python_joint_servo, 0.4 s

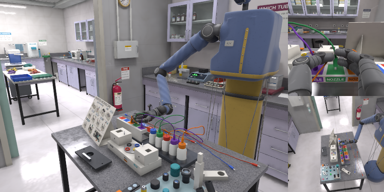R joints 13 53 -66 99 61 -21 138, 755 -433 146, 99 -14 -6, -14 -99 -6, 2, tips 0 -15 159, 15 5 160, -15 14 161. Torso joints 918. Base. Camera 1669 499 690, -71 -65 -27, -68 74 -1
arm.servo_j([0.231, 0.925, -1.157, 1.733, 1.060, -0.369, 2.409])
arm.gripper.move(0.002)
arm.move_thumb(0.000, -0.015, 0.159)
arm.move_index(0.015, 0.005, 0.160)
arm.move_middle(-0.015, 0.014, 0.161)
torso.move(0.918)
base.move(0.000, 0.000, 0.000)

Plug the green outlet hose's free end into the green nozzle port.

arm.servo_j([0.223, 0.923, -1.166, 1.728, 1.075, -0.358, 2.409])
arm.gripper.move(0.000)
arm.move_thumb(0.000, -0.002, 0.151)
arm.move_index(0.015, -0.006, 0.154)
arm.move_middle(-0.015, 0.001, 0.154)
